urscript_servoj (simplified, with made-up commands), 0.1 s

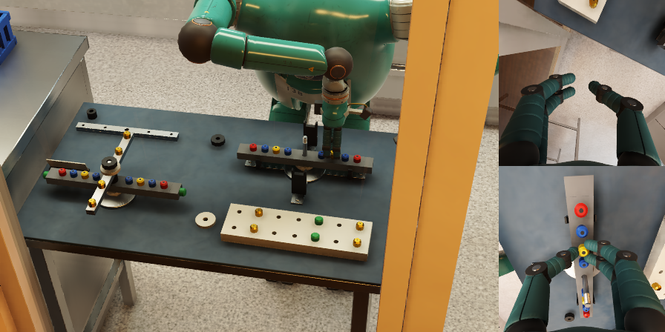R joints 135 31 -86 105 101 -79 103, 390 84 69, 5 1 -100, 100 -2 5, 6, tips 0 -12 145, 12 11 146, -12 10 146. L joints 134 81 -93 93 -72 89 -121, 555 296 152, 4 0 -100, -94 -34 -3, 19, tips 0 19 145, 12 -17 147, -12 -17 146. Torso joints 341. Base. Camera 1830 212 1303, -73 -17 -66, -19 98 -4
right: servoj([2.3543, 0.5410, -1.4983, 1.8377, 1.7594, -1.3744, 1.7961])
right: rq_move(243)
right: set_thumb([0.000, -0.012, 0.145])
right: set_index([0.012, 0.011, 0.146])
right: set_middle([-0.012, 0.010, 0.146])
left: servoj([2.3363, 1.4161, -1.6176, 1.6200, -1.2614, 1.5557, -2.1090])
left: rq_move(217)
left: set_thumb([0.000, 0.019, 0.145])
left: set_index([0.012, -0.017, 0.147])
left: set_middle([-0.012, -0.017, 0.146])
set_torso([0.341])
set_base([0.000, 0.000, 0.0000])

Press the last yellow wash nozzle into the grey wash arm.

right: servoj([2.3495, 0.5373, -1.5027, 1.8351, 1.7559, -1.3720, 1.7950])
right: rq_move(255)
right: set_thumb([0.000, -0.003, 0.140])
right: set_index([0.012, 0.003, 0.143])
right: set_middle([-0.012, 0.003, 0.143])
left: servoj([2.3359, 1.4154, -1.6176, 1.6185, -1.2613, 1.5558, -2.1099])
left: set_thumb([0.000, 0.018, 0.145])
set_base([0.000, 0.000, 0.0002])
